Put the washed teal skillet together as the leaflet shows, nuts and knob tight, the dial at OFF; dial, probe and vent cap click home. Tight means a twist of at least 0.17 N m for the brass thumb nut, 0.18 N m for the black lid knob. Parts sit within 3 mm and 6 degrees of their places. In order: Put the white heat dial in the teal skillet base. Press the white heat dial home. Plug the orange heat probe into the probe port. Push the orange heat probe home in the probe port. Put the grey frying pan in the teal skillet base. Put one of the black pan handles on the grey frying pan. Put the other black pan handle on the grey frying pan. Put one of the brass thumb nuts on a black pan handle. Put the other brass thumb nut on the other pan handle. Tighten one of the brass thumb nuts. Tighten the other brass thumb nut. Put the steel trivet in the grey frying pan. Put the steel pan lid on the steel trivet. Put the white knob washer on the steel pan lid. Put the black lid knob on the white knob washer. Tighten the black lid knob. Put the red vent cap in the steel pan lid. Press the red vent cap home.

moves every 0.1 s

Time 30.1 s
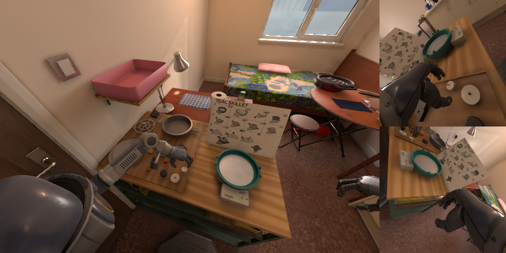C544 R639624283500600500448500585034t515523624i524571625m506572625r490541566l479539560e612603208 L488654335509600501400509497057t515489624i523417625m506418625r490460566l479461560e405617281

hold
hold
hold
L500506497500502499500t500495500i500505500m500504500e509509495
L501507497e511511494
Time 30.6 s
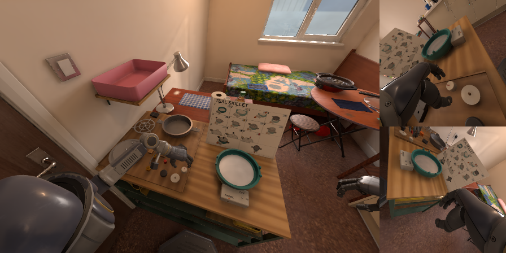C544 R639624283500600500448500585034t515523624i524571625m506572625r490541566l479539560e612603209 L488655335510600501400510498055t515488624i523418625m506418625r490460566l479461560e407619280

Lt500495500i500505500m500504500e506506497
Lt500496500i500505500m500504500
Lt500496500i500505500m501504500
Lt500496500i500505500m501504500
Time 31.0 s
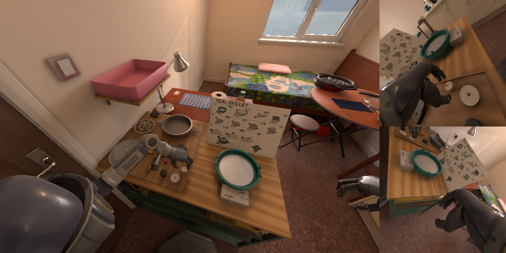C544 R639624283500600500448500585034t515523624i524571625m506572625r490541566l479539560e612603209 L489656334510599500401510498043t515482624i523425625m506424625r490460566l479461560e408620279

Lt500496500i500505500m500504500
Lt500496500i500505500m500504500
Lt500496500i500505500m500504500
L499499498t500496500i500505500m500504500
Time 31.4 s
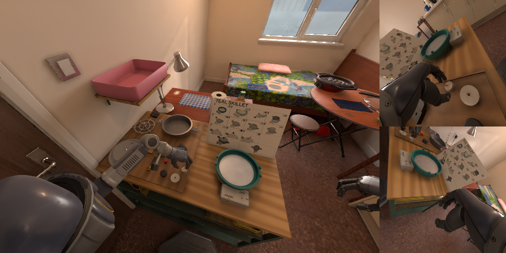C544 R639624283500600500448500585034t515523624i524571625m506572625r490541566l479539560e612603209 L489656334510599500401510498033t515478624i523431625m506429625r490460566l479461560e408620279

L499498495500501499500t500496500i500505500m500504500e504505495
L499497491501502498500t500496500i500505500m500504500e509511488
L499496488502502498500t499496500i500505500m500504500e514515482
L498494486502502497500t499496500i500505500m500504500e519517477
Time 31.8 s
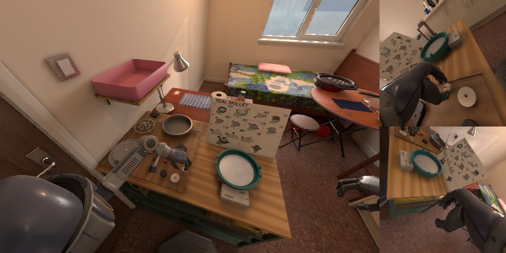C544 R639624283500600500448500585034t515523624i524571625m506572625r490541566l479539560e612603208 L488655331512599501401512501023t515473624i523437625m506434625r490460566l479461560e412624274

L497492485502503496500t500496500i500505500m500504500e525519474
L497490485503502496500t500496500i500505500m500504500e531520473
L496488486504501496500t500496500i500505500m500504500e536519473
L495486487505500497500t500496500i500506500m500504500e540516474
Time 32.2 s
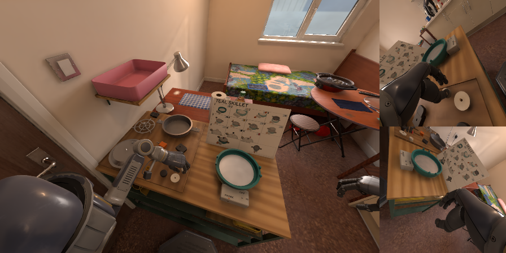C544 R639624283500600500448500585034t515523624i524571625m506572625r490541566l479539560e612603209 L488651325519598506402518504012t515469624i524443626m506439625r490460566l479461560e425633262

L494486488505499497500t500496500i500506500m500504500e543512478
L493486489505499497500t500496500m500504500e543509482
L493487491504498497500t500496500m500504500e541506487
L493488492503498498500t500496500m500504500e537503492
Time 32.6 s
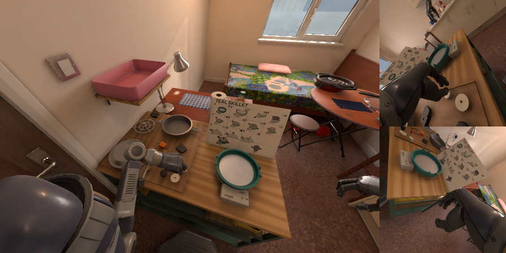C544 R639624283500600500448500585034t515523624i524571625m506572625r490541566l479539560e612603209 L485645322523596514403523503003t515464624i524449626m506444625r490460566l479461560e444637253

L494490493502498499500t500495500m500504500
L495492494502498499500t500495500m500504500
L495495496t500495500m500504500
L497497497t500495498i499503499m500502499l500500499
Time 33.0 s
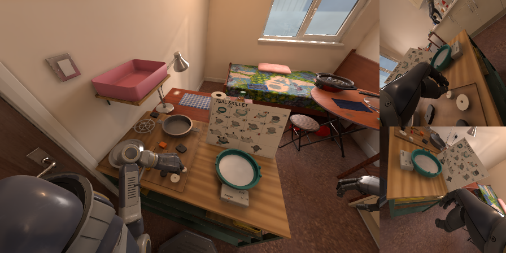C544 R639624283500600500448500585034t515523624i524571625m506572625r490541566l479539560e612603209 L483641320524595518403525501000t515459625i524449626m506448625r490460566l479461560e454637251

L498499498500500500500t501490496i499506498m499504498r500500497l500500497
L499500499t500495498i499504499m500502499l501500497
Lt500497499i500502499r500500497
Li499502499r500500497l501499498
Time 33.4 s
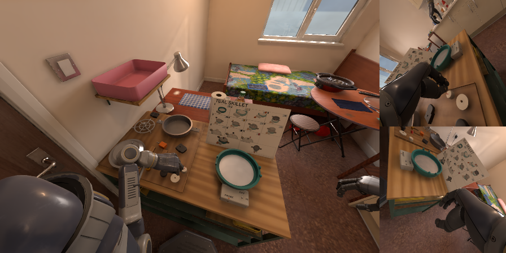C544 R639624283500600500448500585034t515523624i524571625m506572625r490541566l479539560e612603209 L483641319524595518403524501000t515458624i524450626m506449625r490460563l479461557e455637251

hold
Lr500499498l500499498
L501499500500500499500e504500501
L503499500e505500501
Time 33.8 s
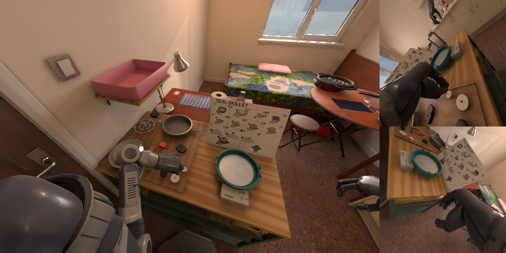C544 R639624283500600500448500585034t515523624i524571625m506572625r490541566l479539560e612603209 L483641319524595517403525501000t514460624i523452625m507450625r491459561l479460555e456637251

L503499500500500498500e503500501
L505498499499500498500e502500501
L506497500499500497500e502500501
L507497501500500497500i501499500e503500501
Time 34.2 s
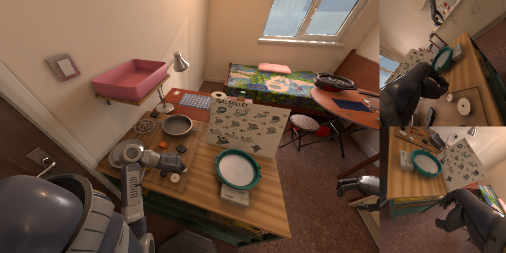C544 R639624283500600500448500585034t515523624i524571625m506572625r490541566l479539560e612603209 L486640320528595516404528501000t514460624i523452625m507450625r491459560l479460555e457637252

L509497501500501497500e504500502
L511496501499501496500e505499503
L511495502499501496500
L512493503500501496500t500496499
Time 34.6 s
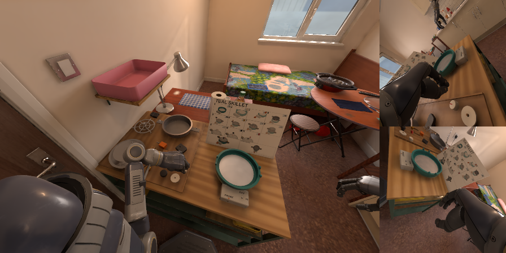C544 R639624283500600500448500585034t515523624i524571625m506572625r490541566l479539560e612603209 L491639320532593515405533502000t514460624i524452625m507450625r491459560l479460555e459637253

L512492504500500495500e505500505
L513491504500501495500r499500501e502500505
L513491504501501495500i500498500l500500501e503500506
L514489506501501495500e505500508
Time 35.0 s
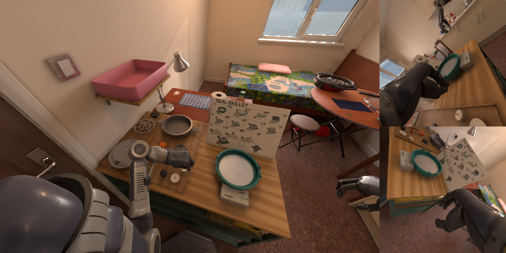C544 R639624283500600500448500585034t515523624i524571625m506572625r490541566l479539560e612603209 L498635322539591515408539503000t514460624i523452625m507450625r490459561l479460555e461637255

L514488507501501495500e504500510
L513487507501501496500e503499511
L512487507501501496500e502499512
L511486508502501496500e501499513
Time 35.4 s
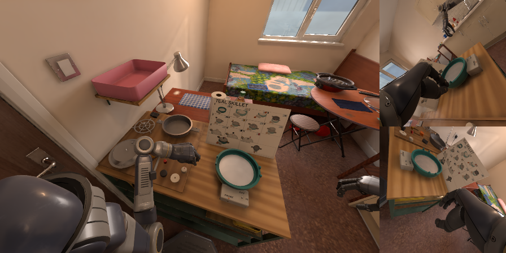C544 R639624283500600500448500585034t515523624i524571625m506572625r490541566l479539560e612603209 L504629326545588515411544505000t514460624i523452625m507450625r490459561l478460556e463637260

L510486509502502497500e499499514
L510487509502502498500e498499515
L508487509502501498500e496499515
L507488509503501499500e495499515
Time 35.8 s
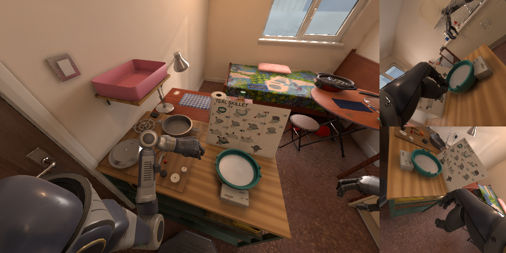C544 R639624283500600500448500585034t515523624i524571625m506572625r490541566l479539560e612603209 L509624329548586516412547508000t514460624i523452625m507450625r490459561l478460556e462636267

L505489508502501500500e493498516
L504491508502501500500l500500499e491498516
L502493508502501501500e489498516
L500496507501502502500e487498515
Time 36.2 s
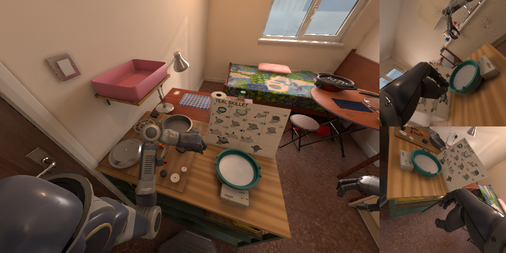C544 R639624283500600500448500585034t515523624i524571625m506572625r490541566l479539560e612603209 L511620334547586518412546511000t514460624i523452625m507450625r490459561l478460555e458635273

L498498507501501503500e485497514
L497500506501500504500e483497513
L496503505500501505500e482497512
L494506504499501505500e481497510
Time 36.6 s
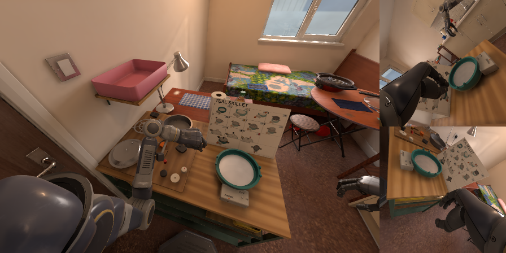C544 R639624283500600500448500585034t515523624i524571625m506572625r490541566l479539560e612603209 L510620337542589518409540513000t514460624i523452625m507450625r490459561l478460555e451634279

L492508503499500505500e480497508
L491510502498499506500e480497506
L490512501497499506500e480496506
R499499499 L489514501497500506500e480496504
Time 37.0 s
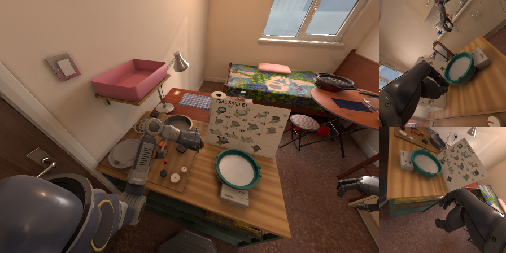C544 R639624283500600500448500585034t515523624i524571625m506572625r490541566l479539560e612603208 L507625338534593516406532511000t514460624i523452625m507450625r490459561l478460555e442633282

L487515500497500506500e480496503
L487516499497499507500e480496501
L487516497496498506500e481496500
L487516496496499506500e482496499
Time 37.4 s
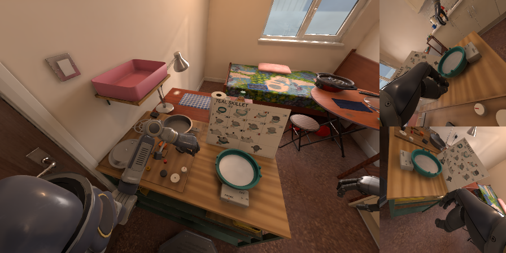C544 R639624283500600500448500585034t515523624i524571625m506572625r490541566l479539560e612603208 L501632338525596511403524508000t514460624i523452625m507450625r490459561l478460555e434631282

L486516496496499505500e484496498
L487516496496499505500e485496497
L488515495496499505500e486496498
L488513495496498504500t500496498e488497498
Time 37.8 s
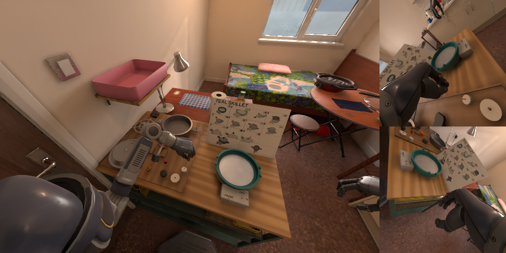C544 R639624283500600500448500585034t515523624i524571625m506572625r490541566l479539560e612603208 L496639336517598506402517506000t514460624i523452625m507450625r490459561l478460555e427630281

L489512496496498503500e490497497
L491510496497499503500r500500499e491497498
L492508496498499503500l501500500e493497498
L493507496498499502500e494498499
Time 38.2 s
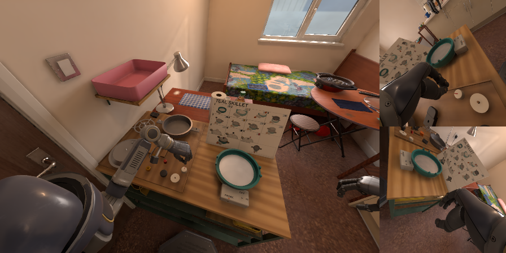C544 R639624283500600500448500585034t515523624i524571625m506572625r490541566l479539560e612603208 L492644334512599501401512503000t514460624i523452625m507450625r490459561l478460555e424629279

L495505497498500501500e496498500
L497502498499500501500e498499501
L498500499e499499501
hold
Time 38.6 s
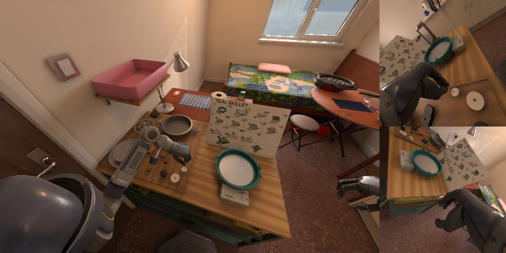C544 R639624283500600500448500585034t515523624i524571625m506572625r490541566l479539560e612603208 L491646334510599500401510502000t514460624i523452625m507450625r490459561l479460555e422629279

hold
R499499500 L499509499
R499499500501499500500 L499517499t500502500i502491502m500495501r500500501l500501501
R500499500 L499520499t500516501i504479503m501481502r500500502l500500502
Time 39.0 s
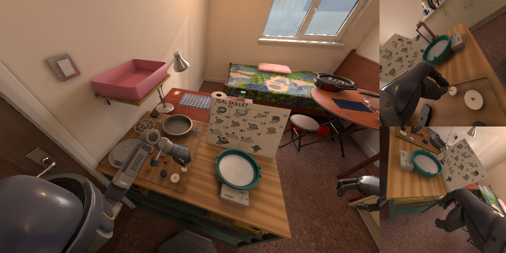C544 R639624283500600500447500585034t515523624i524571625m506572625r490541566l479539560e612603209 L491650334510599500401510502000t514461624i524450626m507447625r490459561l478460555e423630277

L500518499500500499500t500528501i503469502m501472501r500501505l500500503
L500511499t500527500i500475499m499474499
L499503499i499481497m499484499r500500502
Lt501507499i498490497r500500501l500500501
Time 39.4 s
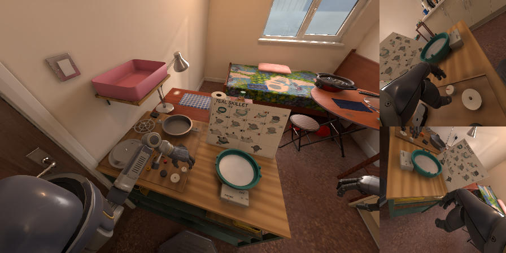C544 R640624283500600501447499585034t515523624i524571625m506572625r490541566l479539560e612603209 L491654334511599500401511502055t514489624i525420626m506418625r490460565l478460558e425631274

Lt501501500i499495499
Ll500501501
L499501500t500492500i500505500m500505500l501501501
L499507500t500494500
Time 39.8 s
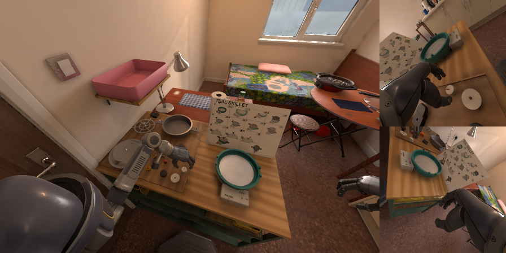C544 R640624283500600501447499585034t515523624i524571625m506572625r490541566l479539560e612603209 L491655334511599500401511502051t515486624i524420625m506420625r490460566l478461559e425631274

L499512500t500495500i500505500m500505500
L499515499t500496500i500505500m500505500
L498514499i500505500m500505500
L498511499t500496500i500505500m500505500
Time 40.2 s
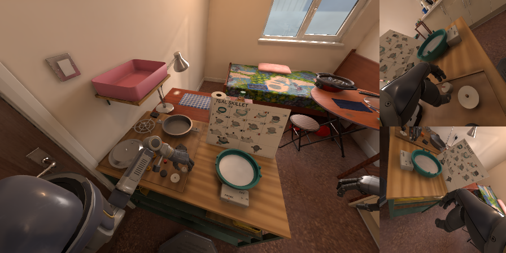C544 R640624283500600501447499585034t515523624i524571625m506572625r490541566l479539560e612603209 L490661334511599500401511502040t515481624i524426625m506426625r490460566l479461559e427632272

L499508500t500496500i500505500m500505500
L499505500t500496500i500505500m500505500
L499502499t500496500i500505500m500505500
L499501499t500496500i500505500m500505500
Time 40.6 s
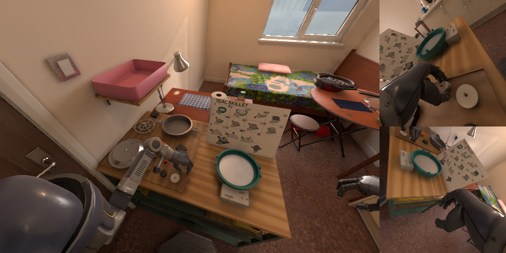C544 R640624283500600501447499585034t515523624i524571625m506572625r490541566l479539560e612603209 L490663334511599500401511502030t515477624i524432625m506432625r490460566l479461559e428633271

Lt500496500i500505500m500505500
Lt500496500i500505500m500505500
Lt500499500i500501500m500501500
Lt500493498i499502499m500503498r500500499
Lt501486496i499505498m500506497r500500497l500500497
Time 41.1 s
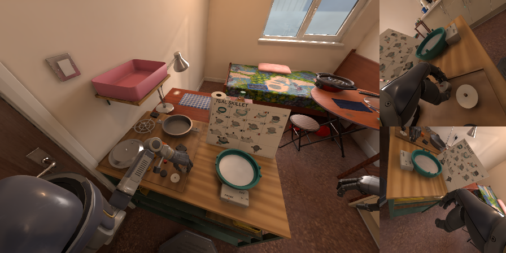C544 R640624283500600501447499585034t515523624i524571625m506572625r490541566l479539560e612603209 L490663334511599500401511502026t515476625i524435626m506434626r490460566l479461559e428633271

Lt501483496i499507498m500508497
L500496499r500500497l501500497
L502487498i499508498m499508497r500500497l501499498
L509480494l501499498
